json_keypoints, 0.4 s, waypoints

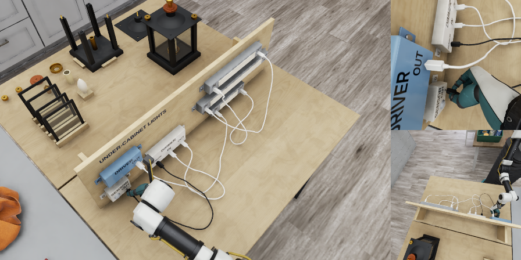R 619 -368 60, 76 30 -57, -23 -69 -68, 2, tips 17 34 124, 17 57 125, 6 45 62, -10 43 56, -22 42 51. Base. Camera 226 -82 1058, 27 -50 -82, -88 -47 0
{"arm": {"points": [527.2, -404.5, 128.2, 621.2, -360.4, 67.0, 616.0, -375.6, 52.0], "thumb": [16.6, 33.9, 124.2], "index": [17.0, 56.6, 125.4], "middle": [6.3, 45.2, 62.5], "ring": [-10.4, 43.1, 55.6], "little": [-22.2, 42.3, 50.9]}, "base": [0.0, 0.0, 0.000]}

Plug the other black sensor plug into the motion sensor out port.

{"arm": {"points": [536.3, -405.1, 129.1, 630.0, -361.7, 67.3, 625.4, -375.5, 53.7], "thumb": [20.9, 61.5, 112.2], "index": [21.5, 29.6, 111.0], "middle": [6.3, 45.3, 62.5], "ring": [-10.6, 43.3, 55.4], "little": [-21.8, 42.3, 51.0]}, "base": [0.0, 0.1, 0.000]}
